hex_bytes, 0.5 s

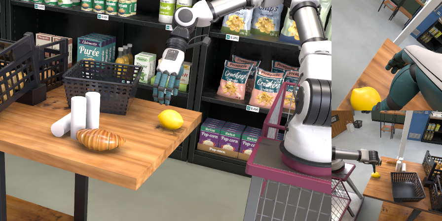R 55 447 1313, 0 100 0, -33 0 -95, 79, tips 15 -1 124, 21 94 126, 4 94 125, -13 94 121. Camera 556, 3 35 94, 100 -9 0

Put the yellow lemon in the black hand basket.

86A7447E38008008002AA800800800800800800800800800800800800
